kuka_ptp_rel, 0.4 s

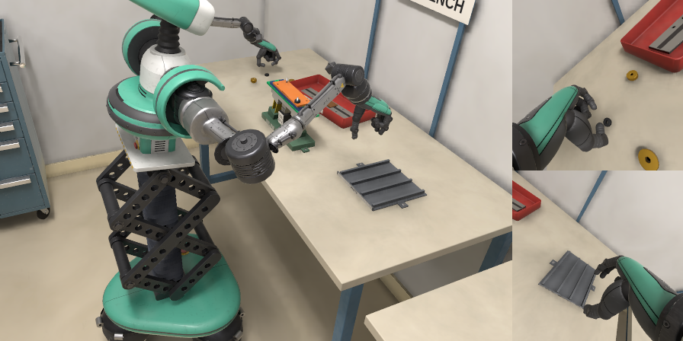R joints 93 88 -65 109 82 -74 22, 491 -410 1074, 1 0 -100, 100 -1 1, 65, tips 15 6 125, 24 86 126, 6 87 125, -10 40 66, -21 39 59. L joints 100 68 -103 73 91 -43 5, 613 468 893, 0 0 -100, -100 2 0, 17, tips 17 -24 107, 17 -69 108, 6 -43 74, -10 -40 66, -21 -39 59. Torso joints 231. Base. Camera -279 -1309 1750, 35 73 -58, 91 -41 2

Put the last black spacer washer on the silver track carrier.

R: GRIP(65.6)
L: PTP_REL {A1 -3.35, A2 -1.39, A3 0.31, A4 -2.91, A5 1.97, A6 2.76, A7 -2.36}
L: GRIP(16.8)
